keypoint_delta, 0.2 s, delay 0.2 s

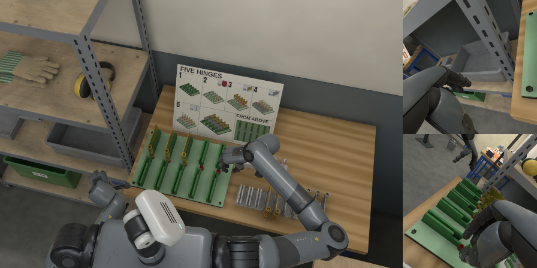R 67 1402 665, -3 100 0, -97 -3 23, 14, tips 17 32 123, 25 62 124, 6 62 124, -13 40 67. L -409 1481 626, 0 100 0, 48 0 -88, 96, tips 17 13 122, 29 -106 123, 6 -107 125, -18 -107 121. Base. Camera 1537, -3 86 50, 100 3 0

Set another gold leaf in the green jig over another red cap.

R581511443507500497498500501t500500500i500500500m500500500r500500500 L500500500500500500500500500 B500500500
